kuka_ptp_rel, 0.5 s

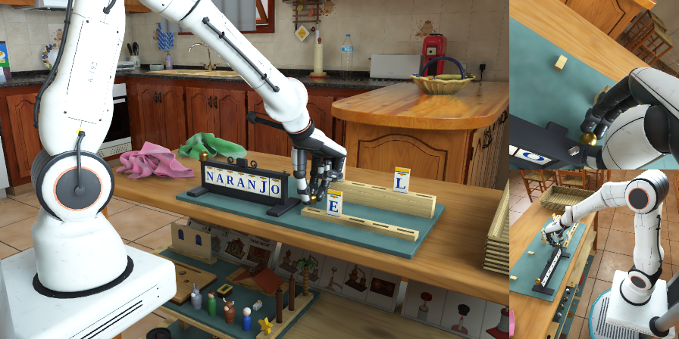R joints 25 10 120 33 19 -55, 593 -188 45, 0 0 -100, 99 -15 0, 16, tips 22 46 177, 34 82 178, 9 84 178, -14 58 84, -30 58 75. Torso joints 395. Camera -351 -650 425, 79 54 -29, 56 -83 -1

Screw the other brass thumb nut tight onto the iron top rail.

PTP_REL {A1 1.91, A2 -7.56, A3 -6.48, A4 -11.51, A5 19.17, A6 -4.21}
GRIP(1.1)
SET_ring({ring_x -0.1, ring_y 2.0, ring_z -2.6})
SET_little({little_x -0.7, little_y 1.4, little_z -2.6})
